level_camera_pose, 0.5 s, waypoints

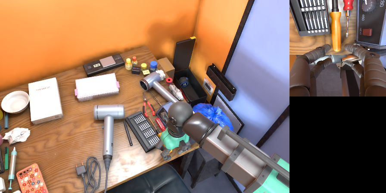R 109 854 394, 0 100 0, 89 0 46, 29, tips 18 -23 147, 18 22 146, -18 22 146, -18 -23 146. Camera 1236, 1 80 60, 100 -1 0
R527714349500600500589500546029t500500500i500500500m500500500r500500500

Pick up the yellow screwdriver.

R527717349500600500589500546029
